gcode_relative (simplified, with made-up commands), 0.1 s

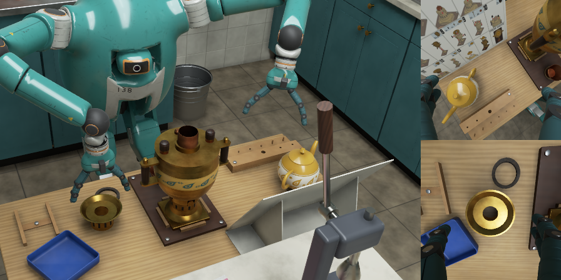R 468 -234 125, 0 0 -100, 1 100 0, 126, tips 0 -76 145, 12 74 147, -12 74 146. L 515 289 274, 27 -24 -93, -59 -80 3, 126, tips 0 88 137, 12 -87 139, -12 -86 139. Base. Camera 1564 -532 1163, -69 40 -60, 45 89 7

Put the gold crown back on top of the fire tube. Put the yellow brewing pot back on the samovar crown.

T2 G91 G1 X-1.3 Y20.7 Z-12.8 A-1.2 B-1.2 C-2.8 S126.1
